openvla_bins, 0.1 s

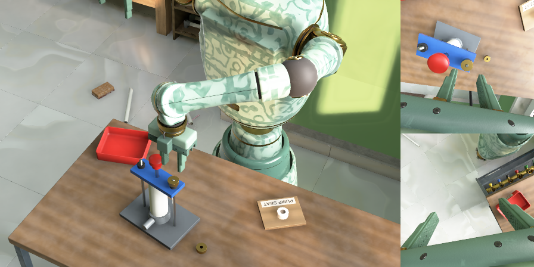R -265 -393 1900, -1 71 70, 74 47 -47, 110. L -68 73 1521, -1 72 70, 86 37 -36, 36. Base. Camera 1394, 1 -71 -70

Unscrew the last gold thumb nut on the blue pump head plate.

128 128 128 128 128 128 255 127 132 133 128 130 129 84 128 128 128
